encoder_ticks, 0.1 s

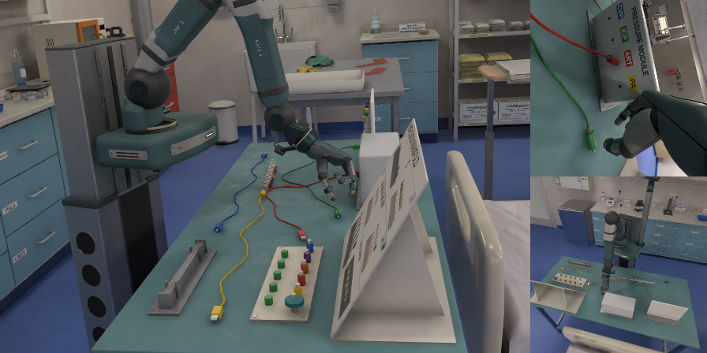R joints -13 35 134 -35 -41, 517 98 56, 33 -33 -88, 71 71 0, 17, tips 15 24 124, 15 69 125, 6 43 74. Torso joints 699. Base. Camera 1035 -1273 554, -45 85 -29, 89 44 -8
1896,2447,3578,1652,1581,17,15,24,124,15,69,125,6,43,74,699,0,0,2048

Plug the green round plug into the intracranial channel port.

1900,2485,3585,1607,1580,16,15,24,124,15,69,125,6,43,74,699,0,0,2048
